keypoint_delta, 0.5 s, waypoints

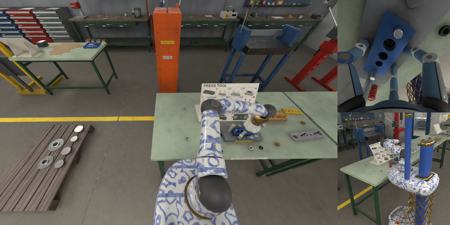R 528 707 394, 0 100 -1, 1 -1 -100, 75, tips 0 -68 147, 30 17 147, -29 17 147. Base. Head 0 50. Camera 1602, 0 76 65, 100 0 0

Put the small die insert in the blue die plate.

R501449499500500476500501527t500511500i491495500m509494500 B500500500 E499500
